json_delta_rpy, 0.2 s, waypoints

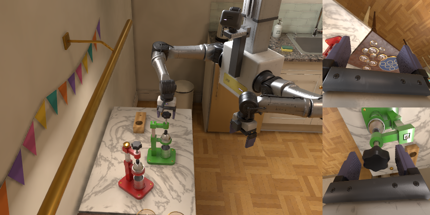R 514 -23 1103, 3 2 -100, 84 -55 2, 70. L 375 410 1227, 0 0 -100, 0 100 0, 94. Base. Camera 1107 1126 2057, -36 -74 -57, -90 44 0

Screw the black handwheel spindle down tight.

{"right": {"position": {"x": -0.4, "y": -0.5, "z": 0.0}, "rotation": {"roll": -2.6, "pitch": 0.7, "yaw": 21.0}}, "left": {"position": {"x": 0.0, "y": -0.2, "z": -0.2}}, "base": {"forward": -0.1, "left": -0.2, "turn_left": 0.0}}
